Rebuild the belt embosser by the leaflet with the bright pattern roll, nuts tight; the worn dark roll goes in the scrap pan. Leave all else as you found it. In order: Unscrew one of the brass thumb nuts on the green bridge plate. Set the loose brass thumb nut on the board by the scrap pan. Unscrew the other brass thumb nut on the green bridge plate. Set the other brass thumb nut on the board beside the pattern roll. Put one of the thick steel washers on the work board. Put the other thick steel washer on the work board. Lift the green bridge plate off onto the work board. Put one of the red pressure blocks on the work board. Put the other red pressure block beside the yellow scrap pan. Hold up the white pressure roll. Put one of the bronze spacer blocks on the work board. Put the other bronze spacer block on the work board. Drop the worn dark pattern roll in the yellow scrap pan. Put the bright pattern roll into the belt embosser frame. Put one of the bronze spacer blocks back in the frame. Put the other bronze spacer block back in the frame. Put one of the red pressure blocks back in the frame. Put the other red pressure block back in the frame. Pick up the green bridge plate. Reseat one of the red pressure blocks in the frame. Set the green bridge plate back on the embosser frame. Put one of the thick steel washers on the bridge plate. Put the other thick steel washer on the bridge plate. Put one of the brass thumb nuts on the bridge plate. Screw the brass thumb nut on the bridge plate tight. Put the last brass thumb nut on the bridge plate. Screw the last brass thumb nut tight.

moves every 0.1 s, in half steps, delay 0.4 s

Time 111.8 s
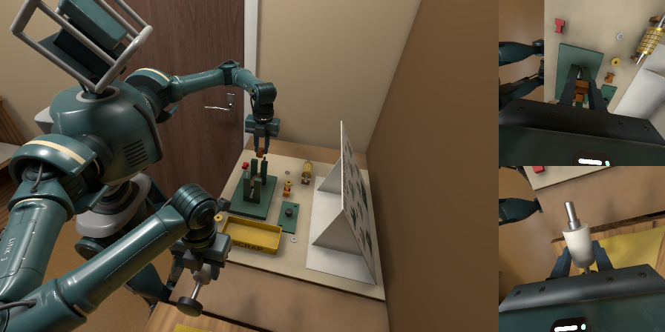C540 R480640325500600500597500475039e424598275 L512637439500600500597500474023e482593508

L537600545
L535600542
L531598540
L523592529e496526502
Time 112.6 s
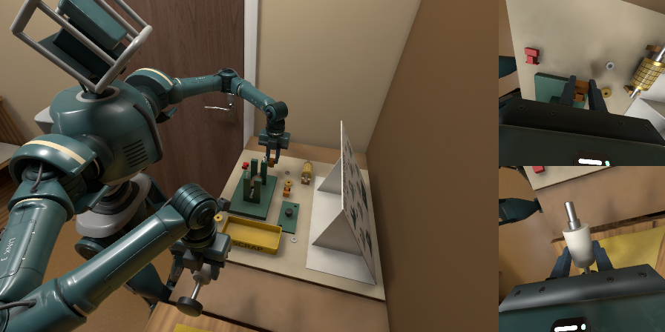C540 R480640325500600500597500475039e424597275 L526668456500600500597500474023e478606513

hold
hold
L500500500
hold
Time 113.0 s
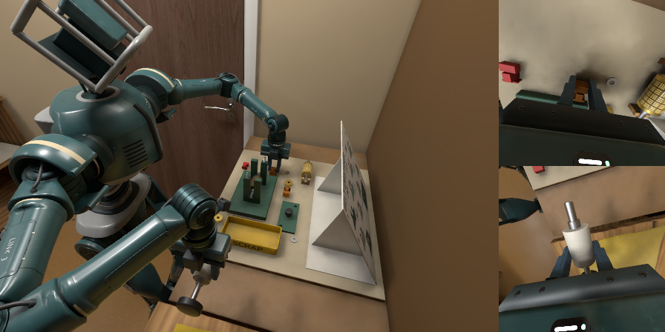C540 R480640325500600500597500475039e424597275 L527677457500600500597500474023e478608513

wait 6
L500500500500500500511
hold
hold
hold
L500494500
L500476500
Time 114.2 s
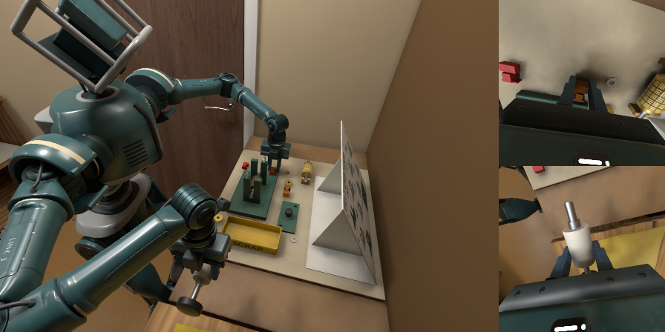C540 R480640325500600500597500475039e424597275 L527677457500600500597500474031e478608512

L498452498
L493426491
L486410480500498500519
L480408463
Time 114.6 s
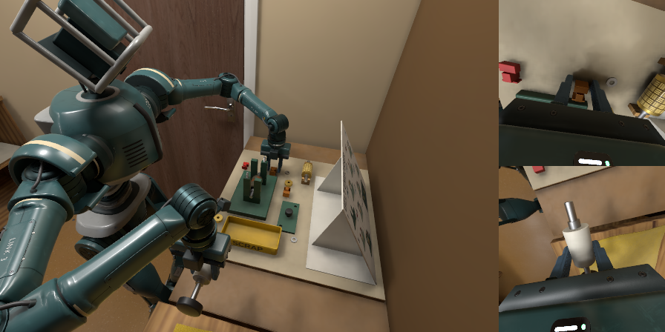C540 R480640325500600500597500475039e424597275 L527676457500600500597500474034e478607513

L472416448
L464428433
L459438425
L457446420500502502500
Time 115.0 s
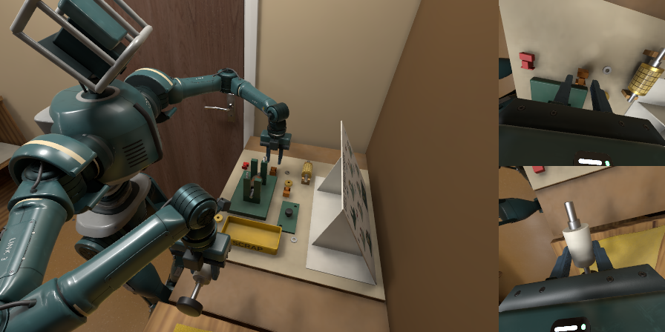C540 R480640325500600500597500475039e424597275 L525660454501600500597499475039e478601513

L455450418e532472447
L455450418e531466443
L457458424e526474447
L470490444
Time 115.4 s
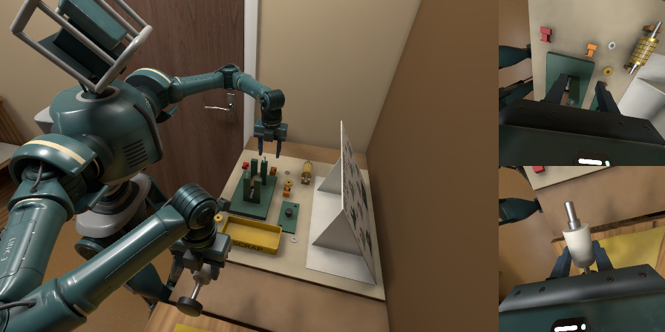C540 R480640325500600500597500475039e424597275 L518645440501600500597499475053e484596505

L482516466
L492522485
L497512494
hold
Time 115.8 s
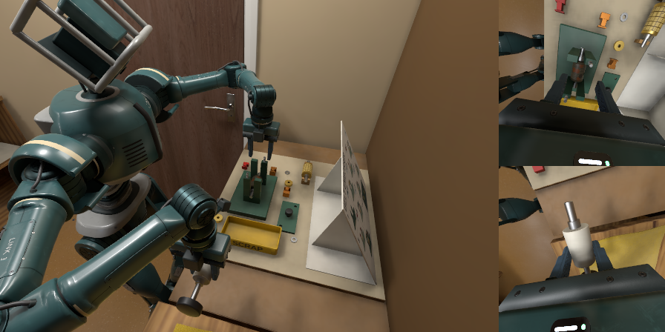C540 R480640325500600500597500475039e424598275 L509636424500600500597500474053e490592495

L500500500
hold
hold
hold
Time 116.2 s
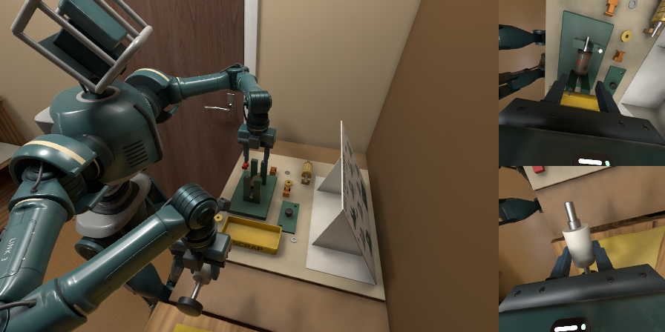C540 R480640325500600500597500475039e424598275 L507639420500600500597500474053e490593493

L500522502
L500548502
L500566502
L500570500
L500572500
L500572500
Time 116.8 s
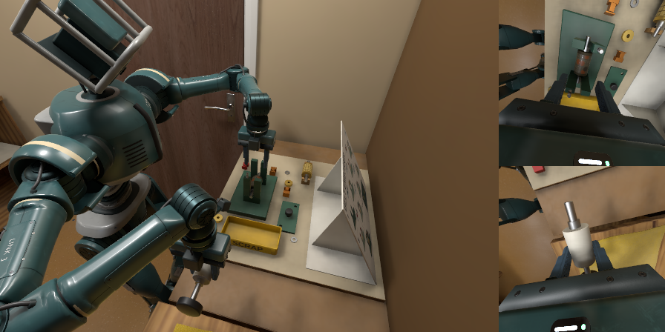C540 R480640325500600500597500475039e424598275 L507644421500600500597500474053e490595494

L502566500
L500558500500500498500
L500536500
L498516500500500500478
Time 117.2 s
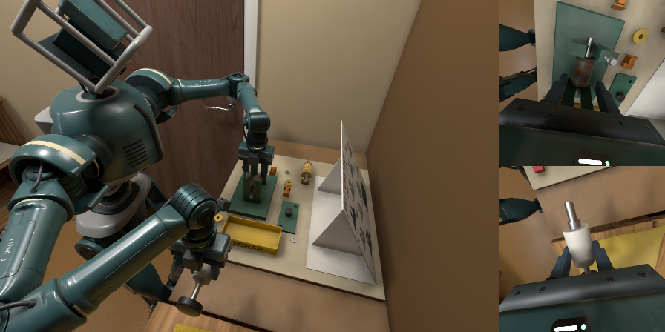C540 R480640325500600500597500475039e424598275 L507659421499600500597500474053e490603494

hold
L500500500
hold
hold
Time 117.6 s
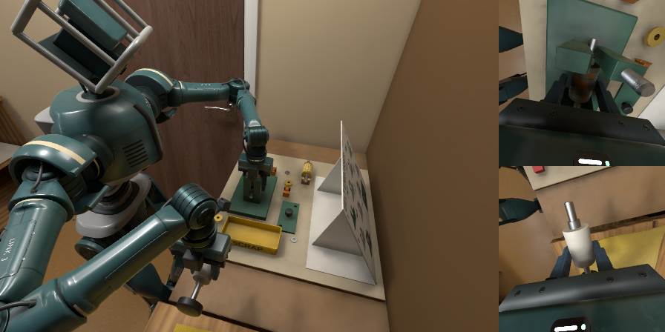C540 R480640325500600500597500475039e424598275 L507667420500600500597500474052e490607494

hold
L500496500
L500476500
L500452500
L500426500
L498412500
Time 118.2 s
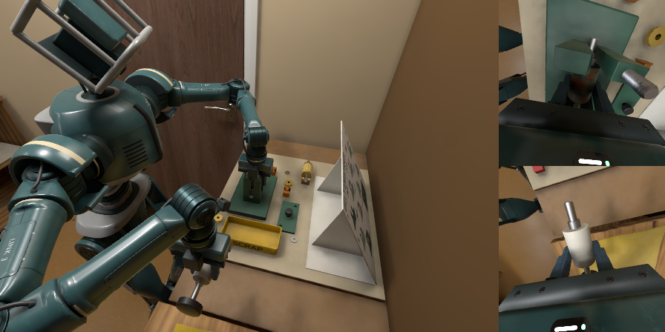C540 R480640325500600500597500475039e424598275 L507667420500600500597500474039e490607494

L500408500
Re500500498 L500414498e502454496
L497416490
L497424477500506500500
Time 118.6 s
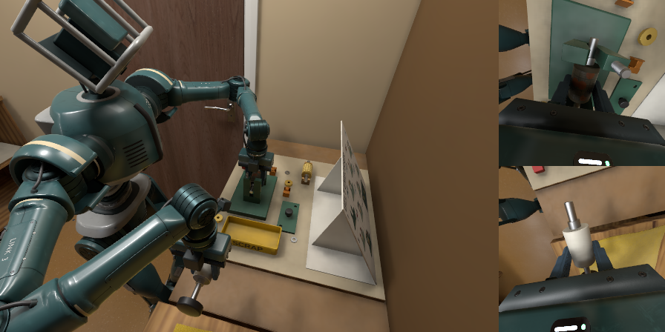C540 R480640325500600500597500475039e424598275 L507657421500600500597500474039e490601494

L495448457500538500500
L493476437500572500500
L490506418500590500500
L489526406500596498500
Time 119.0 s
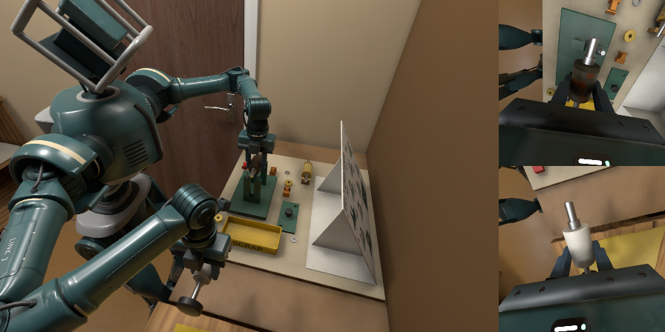C540 R480640325500600500597500475039e424598275 L507640419500600500597500474039e491593491

L488536402500598498500
L487536404500600498500
L488536412500602500500
L491538422500598500500
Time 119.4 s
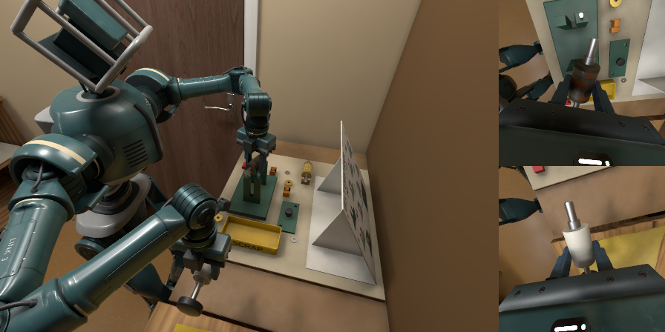C540 R480640325500600500597500475039e424598275 L506637405499600500571500429039e495593476

L494550435500576498500
L494562447500544498500
L496568465500520498500
L498564482
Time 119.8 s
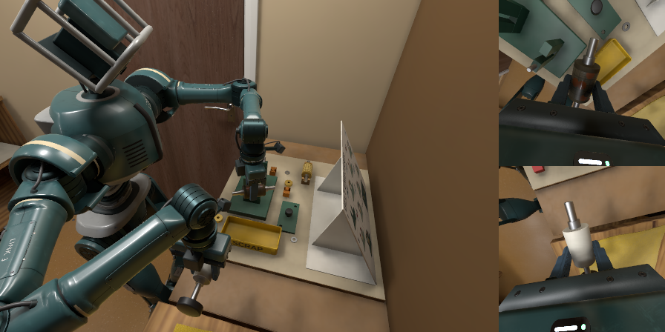C540 R480640325500600500597500475039e424598275 L503646385499600500504500400039e497597458

L500538496498500500500
L500510500
hold
hold
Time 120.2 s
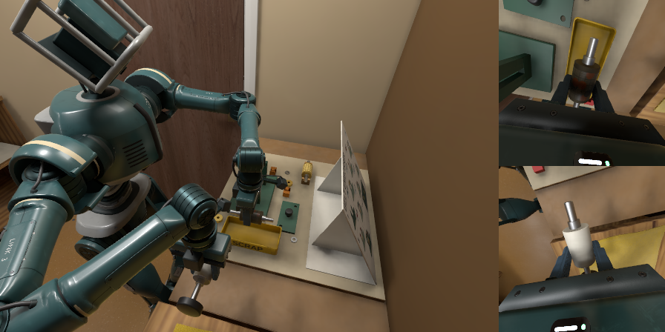C540 R480640325500600500597500475039e424598275 L502660375500600501475501403039e495604450

hold
L500518502500500498500
L500542502
L500554504
L500548502
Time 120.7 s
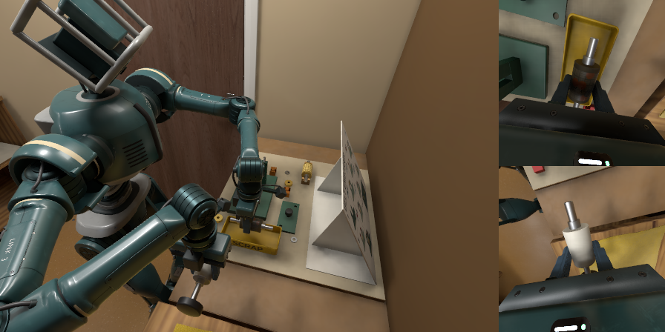C540 R480640325500600500597500475039e424598275 L502663375500600500475500403039e495605450

L498530500
L498514500500500500510
L500504500500500500508
hold
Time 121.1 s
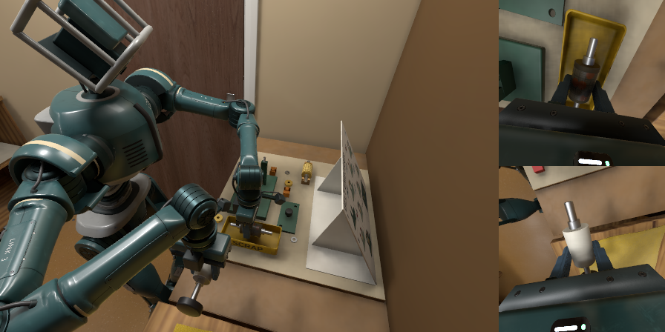C540 R480640325500600500597500475039e424598275 L502673375500600500475500403039e495610450

hold
L500496500
L498476500
L498450500
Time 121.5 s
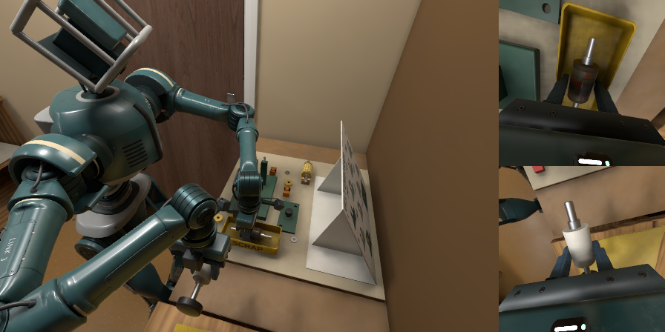C540 R480640325500600500597500475039e424598275 L502676375500600500475500403047e494611450

L500422502
L505406507500498500506
L522424531500482500500
L543454558500466500500
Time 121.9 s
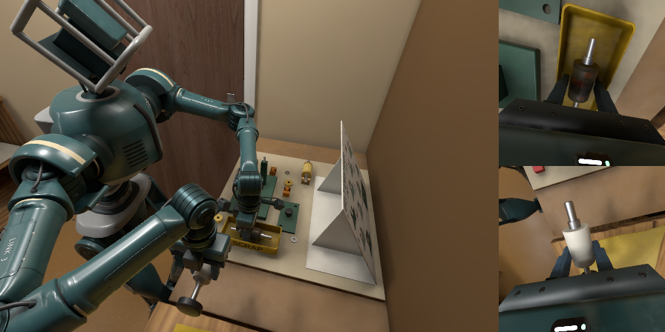C540 R480640325500600500597500475039e424598275 L502672375500600500475500403047e495609450

L559482578500454500500
L564502584500450502500
L564510586500448502500
L564512584500450500500
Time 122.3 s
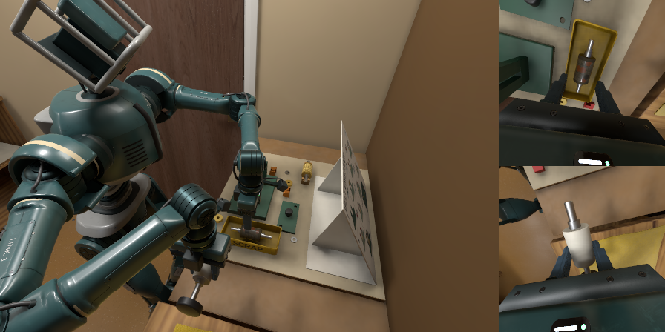C540 R480640325500600500597500475039e424598275 L505656379501600500483500401053e496601456

L566512586500448500500
L566512586500448500500
L564512586500450500500
L564510584502450500500
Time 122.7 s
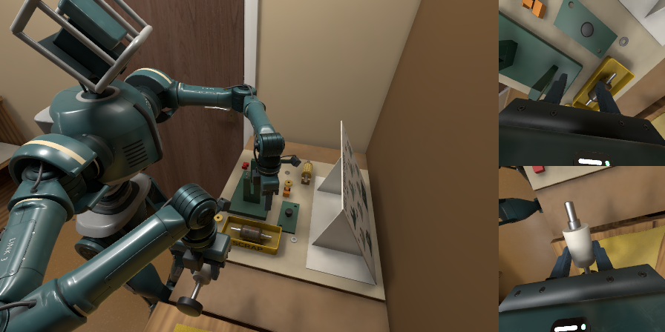C540 R480640325500600500597500475039e424598275 L519656397500600500520500402053e496602471

L566510584502448500500
L564510584500450498500
L564512586500450498500
L564512584500450500500
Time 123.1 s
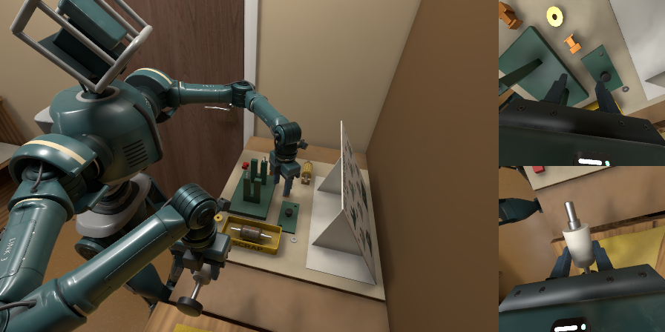C540 R480640325500600500597500475039e424598275 L533659415500600500554500416053e494603481

L564512584500450500500
L561510580500452498500
L549508564500462498500
L533504542500474500500
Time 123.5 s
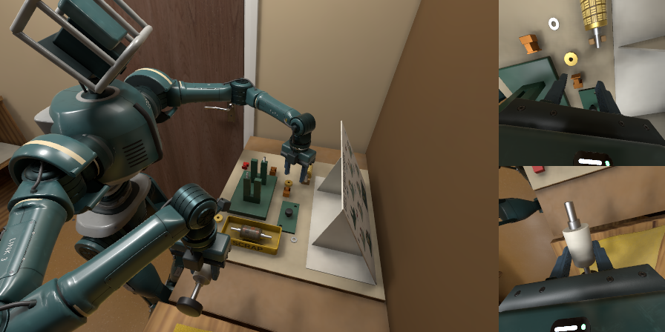C540 R480640325500600500597500475039e424598275 L547661433500600500581500442053e493603486

L517502522500486500500
L509500511502494498500
hold
hold
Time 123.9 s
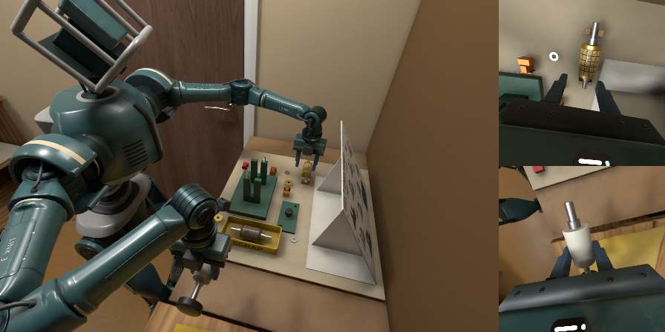C540 R480640325500600500597500475039e424598275 L558663448500600500595500470053e493604485

L500500498500500500500
hold
hold
hold
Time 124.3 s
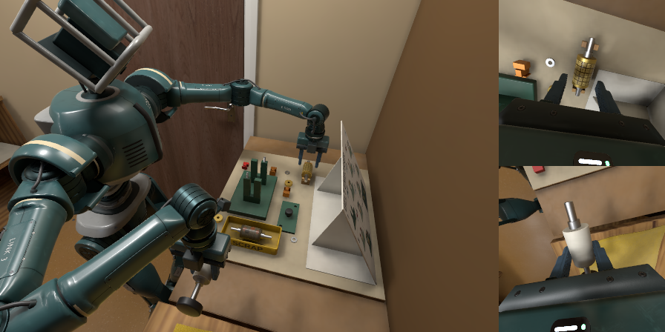C540 R480640325500600500597500475039e424598275 L560664451500600501597500475053e493604485

L500524500
L502546500498500500500
L502554500
L502546500
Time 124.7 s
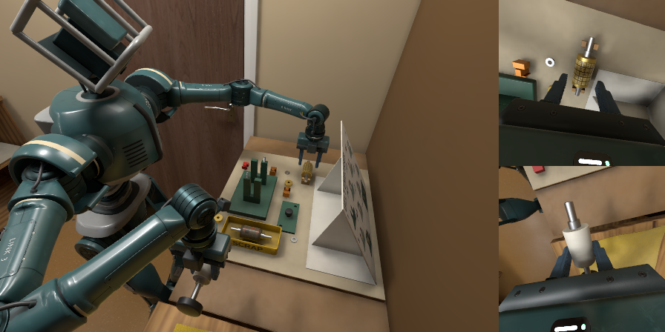C540 R480640325500600500597500475039e424598275 L560664450500600501597500475053e493604484

L500530500
L500514500
hold
hold
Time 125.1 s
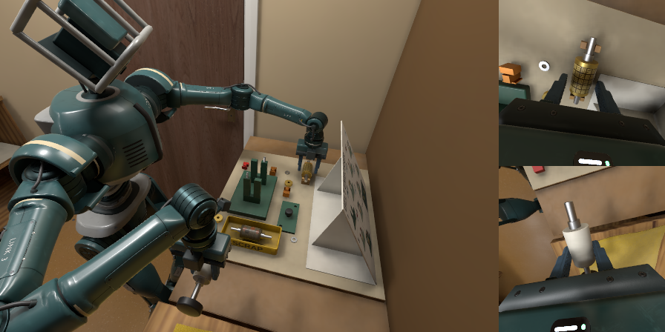C540 R480640325500600500597500475039e424598275 L560673450500600500597500475053e493608483

L500500500500500500478
hold
hold
hold
hold
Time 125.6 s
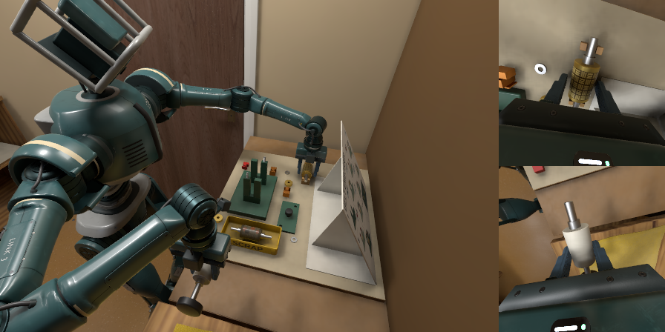C540 R480640325500600500597500475039e424598275 L560675450500600500597500475053e493609482

hold
L500496500
L500474500
L498446498500500500490
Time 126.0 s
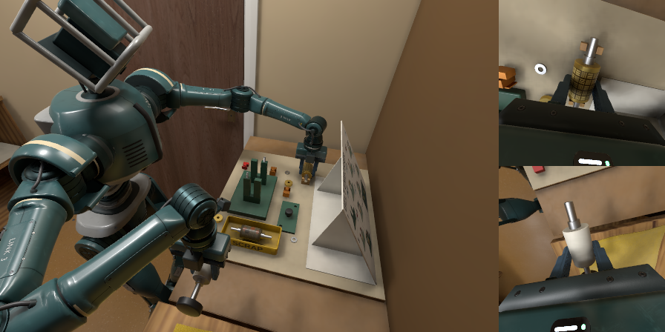C540 R480640325500600500597500475039e424598275 L560675450500600500597500475039e493609482

L489410493
L472390485
L451398472
L430418461
L415440454
